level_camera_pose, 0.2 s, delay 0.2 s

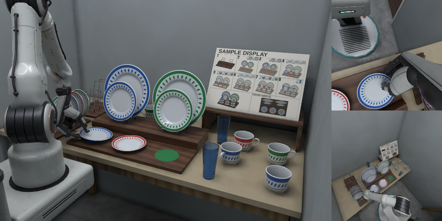R -370 556 1191, 64 75 17, -73 66 -16, 15, tips 21 49 176, 34 85 178, 9 85 178, -14 58 87, -31 56 78. Base. Camera 1367, 0 35 94, 100 -1 0
R407639548564575517427566484015t500500500i500500500m500500500r500500500l500500500 B500500500

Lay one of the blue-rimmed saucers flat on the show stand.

R406639548564575517427566484015m499500499r500500505l502499506
